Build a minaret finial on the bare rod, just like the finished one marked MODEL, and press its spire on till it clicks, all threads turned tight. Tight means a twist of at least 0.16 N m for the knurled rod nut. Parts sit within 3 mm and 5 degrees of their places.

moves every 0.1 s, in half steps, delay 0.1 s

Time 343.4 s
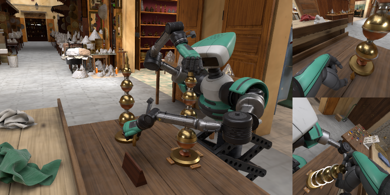C517 R549543482498600501551502414013t517527606i517567608m507544572r490540563l479539557e511537567 L486621500506582557599500490021t515479625i515428625m506457574r490460566l479461560e580577425

R501498504499604499500m500500497r500500497l501501498
R501498504499604501500m500500497r500500497l500500498e541438526
R503500503500604503500m500500497r500500497l500500498e535458490
R503500503500604500500t500504499m500500497l500500498e532472462
R503498503500604500500
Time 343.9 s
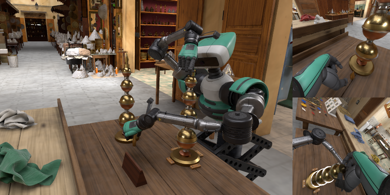C517 R549544483500600501451500413013t517528606i517567607m507544566r490540559l479540553e519522574 L486620500506582557599500490021t515479625i515428625m506457574r490460566l479461560e580576425

R504498501501604501500m500500497r500501498l500501498
R504498501501600501500
R503498500500586503500
R503498500501568501500m500501499r499501499l500501499
R501498501501538501500
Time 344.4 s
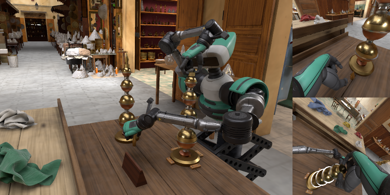C517 R549543483499600500404499472013t517527606i517566608m507544564r491541557l478541551e533513565 L486621500506582557599500490021t515479625i515428625m506457574r490460566l479461560e580576425

hold
R501498501500502500500t501505498r500502499
hold
hold
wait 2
R503498500501496501500t500502499i500496499
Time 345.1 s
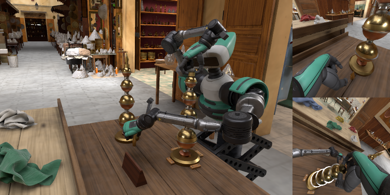C517 R549543483499600500401499483013t517527606i517566608m507545563r490543556l478542550e536512562 L486621500506582557599500490021t515479625i515428625m506457574r490460566l479461560e580576425

R503498500501486501500t499500500i500499500
R501498499500450500500t500499500i500501500e469510529
R499498499500414500500t500498500i500502499
R499498501500398500500t500497500i500502499
R499500501499396499500t500497500i500502499e424556540
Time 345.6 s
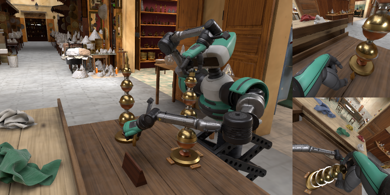C517 R549543482498600501413499450015t517526606i517568608m507545563r490543556l478542550e530515567 L486621500506582557599500490021t515479625i515428625m506457574r490460566l479461560e580577425

R500500500499394499500t499498500i500501500
R500500500499394499500m500499503r500498502l500499502
R499500499499394499500m500499507r500499504l500499503e449572498
R499500496499394499500m500499507l501498504
R500500497500394500500t501500500m500500506r500499502l501499505
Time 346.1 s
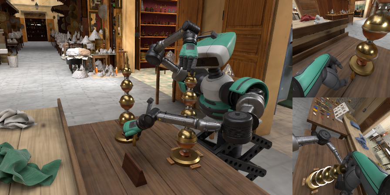C517 R549543482498600500493500400019t516523606i517570608m507544566r490541558l478541552e512532573 L486621500506582557599500490021t515479625i515428625m506457574r490460566l479461560e580576425

R501500499501396499500m500500504r500497504l500500503
R501500499501396499500m500500503r500498504l500500503
R501500499500396500500r500499503e516520438
R501500499500410500500m500500501r500500502l500500502e524494450
R503498500500432500500r500500502e525480469 Le499500501
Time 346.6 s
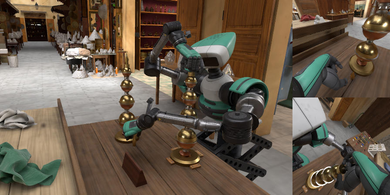C517 R550543482498600500578501438018t517523606i517570608m507543573r490539563l478540558e511545558 L486621500506582557599500490021t515479625i515428625m506457574r490460566l479461560e580577425

R503498500500462500500
Rr500501501l501499501
Rr500501501
hold
Rt500503500i500497500
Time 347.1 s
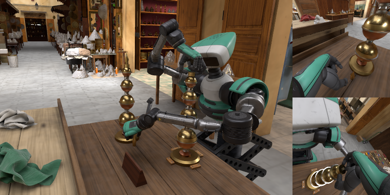C517 R550543482499600500594501466018t517523606i517570608m507543574r490540565l479539559e514542553 L486621500506582557599500490021t515479625i515428625m506457574r490460566l479461560e580577425

R501500501500502500500t500505500i500495500
R500500500501506499500
R499500501501512499500t500501500i501495500
R499500501500522500500i500498499
R499500501500554503500t500502499i500496498m500500498r500500498l500500498e482488550
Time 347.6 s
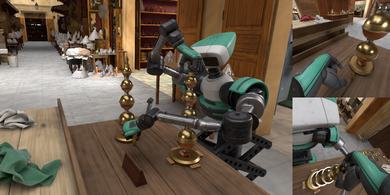C517 R550543482499600501592501461013t517526607i517567608m507543574r490540566l479539560e514543554 L486621500506582557599500490021t515479625i515428625m506457574r490460566l479461560e580577425

R499500501501586501500t501505498i501495497m500500497r500500497e481472577
R499500504500600500500m500500497r500500497l501500497
R500500503499604499500t501506498i501493498m500500497r500500497
R500498503497604500500m500500497r500500497l501501497e518440571
R501498504499604501500m500500497r500500497
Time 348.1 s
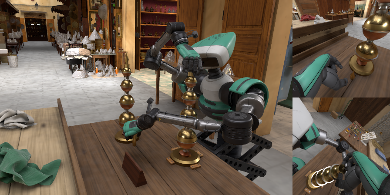C517 R549544482499600501534501406012t517527606i517566607m507543570r490540562l479539556e512532574 L486621500506582557599500490021t515479625i515428625m506457574r490460566l479461560e580577425

R501500504500604500500m500500497r500500497l500500498e541436529
R501500504500604500500m500500497r500501497l500500498e538454495
R501500504501604501500e534470463
R503500503501606501500m500500497l500501498
R503500503500606503500m500501498r499501498
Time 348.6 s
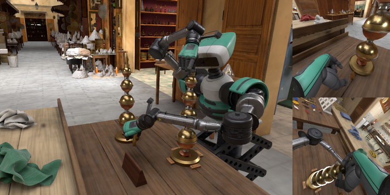C517 R549543482500600501451501413012t517527606i517566608m507543565r491540558l479540553e520522575 L486621500506582557599500490021t515479625i515428625m506457574r490460566l479461560e580577425

R503500503500602503500
R501500501501586501500
R501500501501566501500m500501499r500502499l500501499
R501500501501538501500
R501500501500514500500
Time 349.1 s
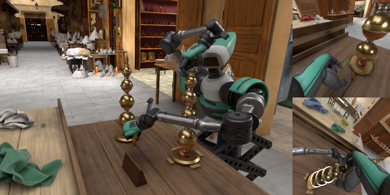C517 R549543483499600500402499481013t517527606i517566608m507545563r490542556l478541551e536512562 L486621500506582557599500490021t515479625i515428625m506457574r490460566l479461560e580577425

hold
hold
R503500500501496501500t500504499i501495498
R503500500501484501500t500501499i500498499
R500500500500450500500t500499500i500501500
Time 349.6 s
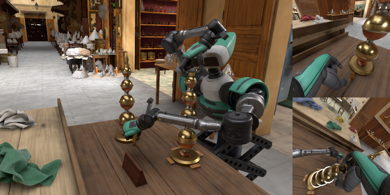C517 R549543483499600500402499483013t517527606i517566608m507545563r490543556l478542551e537512562 L486621500506582557599500490021t515479625i515428625m506457574r490460566l479461560e580577425

R500500500500414500500t500498500i500501500e437526547
R500500500500398500500t500497500i500502500
R500498500499396499500t499497501i500502500
R500498500499394499500t499497500i500502499e431566528
R499498499500394500500t500499500
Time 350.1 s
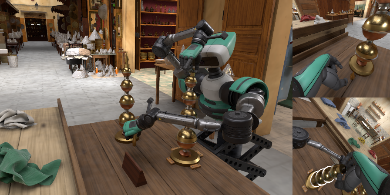C517 R550543483498600501446500416018t517524607i517569608m507545563r490543556l478542551e518524573 L486621500506582557599500490021t515479625i515428625m506457574r490460566l479461560e580576425

R499500499499396499500m500499505r500498504l500499504
R499500499499396499500m500498507r500499504l500499503e460572478
R499500499499394499500m500498507r500498507l501498506
R501498499501394499500m500500506l500499503
R501500499501394499500m500500505r500500503l500500503e504544433
